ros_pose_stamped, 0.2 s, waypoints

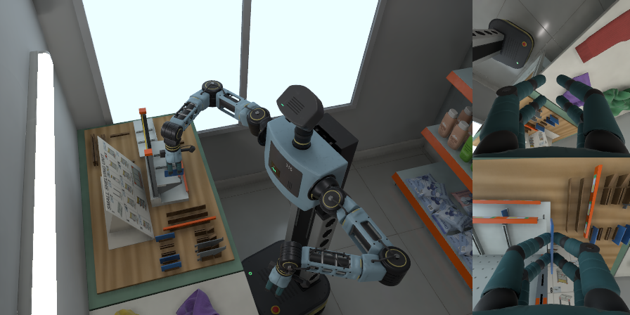R 421 -347 231, 6 2 -100, 28 96 4, 0, tips 18 -5 131, 19 8 131, -19 7 131, -19 -6 131. L 357 312 250, 7 -11 -99, 87 49 0, 15, tips 19 15 131, 19 -16 131, -19 -15 131, -19 16 131. Base. Camera 853 808 1611, -37 -58 -73, -85 52 2
right_pose: {position: {x: 0.4205, y: -0.3473, z: 0.2312}, orientation: {x: 0.144, y: 0.989, z: 0.014, w: 0.029}}
right_gripper: {position: 0.0000}
right_thumb: {thumb_x: 0.0182, thumb_y: -0.0055, thumb_z: 0.1305}
right_index: {index_x: 0.0186, index_y: 0.0075, index_z: 0.1307}
right_middle: {middle_x: -0.0186, middle_y: 0.0071, middle_z: 0.1308}
right_ring: {ring_x: -0.0186, ring_y: -0.0061, ring_z: 0.1305}
left_pose: {position: {x: 0.3567, y: 0.3116, z: 0.2505}, orientation: {x: 0.502, y: 0.862, z: -0.031, w: 0.056}}
left_gripper: {position: 0.0146}
left_thumb: {thumb_x: 0.0188, thumb_y: 0.0152, thumb_z: 0.1312}
left_index: {index_x: 0.0186, index_y: -0.0156, index_z: 0.1314}
left_middle: {middle_x: -0.0186, middle_y: -0.0153, middle_z: 0.1310}
left_ring: {ring_x: -0.0186, ring_y: 0.0156, ring_z: 0.1310}
base: {forward: 0.0000, left: 0.0000, turn_left: 0.000}

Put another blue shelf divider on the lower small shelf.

right_pose: {position: {x: 0.4053, y: -0.4208, z: 0.2317}, orientation: {x: 0.148, y: 0.988, z: 0.013, w: 0.035}}
right_thumb: {thumb_x: 0.0182, thumb_y: 0.0111, thumb_z: 0.1217}
right_index: {index_x: 0.0186, index_y: -0.0171, index_z: 0.1165}
right_middle: {middle_x: -0.0186, middle_y: -0.0167, middle_z: 0.1169}
right_ring: {ring_x: -0.0186, ring_y: 0.0165, ring_z: 0.1168}
left_gripper: {position: 0.0147}
left_thumb: {thumb_x: 0.0188, thumb_y: 0.0153, thumb_z: 0.1305}
left_index: {index_x: 0.0186, index_y: -0.0153, index_z: 0.1306}
left_middle: {middle_x: -0.0186, middle_y: -0.0159, middle_z: 0.1311}
left_ring: {ring_x: -0.0186, ring_y: 0.0156, ring_z: 0.1311}
